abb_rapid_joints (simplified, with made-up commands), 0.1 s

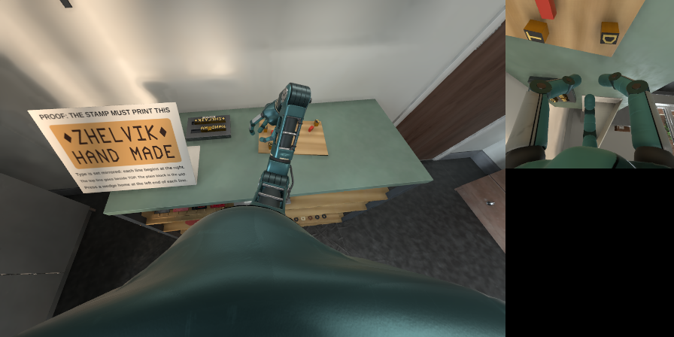R joints 23 40 100 21 -107 -154, 558 -82 83, 3 50 -87, -90 39 19, 32, tips 0 -24 153, 21 12 152, -21 12 152. Torso joints 501. Base. Camera 97 -7 599, 50 -5 -86, -11 -99 0
MoveAbsJ [22.5,40.1,100.5,21.5,-106.6,-153.9], v10, fine, tool0;
g_MoveTo 31.7;
Set_thumb [0.0,-23.9,152.6];
Set_index [21.0,12.1,152.3];
Set_middle [-21.0,12.1,152.2];
Set_torso [500.6];
Set_base [0.0,0.0,0.0];

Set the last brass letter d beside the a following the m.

MoveAbsJ [27.6,39.3,100.8,24.6,-106.8,-156.6], v300, fine, tool0;
g_MoveTo 31.5;
Set_thumb [0.0,-23.6,152.4];
Set_index [20.9,11.7,152.2];
Set_middle [-20.9,12.5,152.1];
